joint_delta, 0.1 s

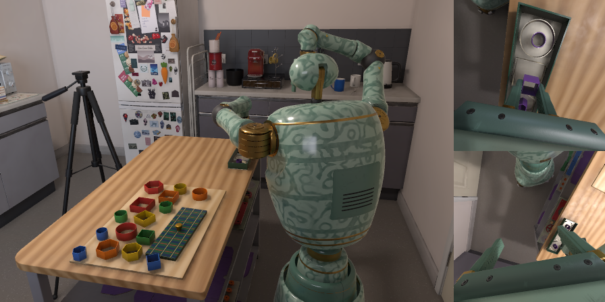R joints 150 34 -91 101 -95 135 -157, 387 -140 394, 0 0 -100, 0 100 0, 110. L joints 105 3 -100 50 129 -101 42, 638 45 74, 1 0 -100, 57 82 0, 28. Torso joints 225. Base. Camera -890 733 695, 87 -34 -36, -37 -93 -2

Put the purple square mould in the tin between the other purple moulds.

L499497501494502498498495 B500500500
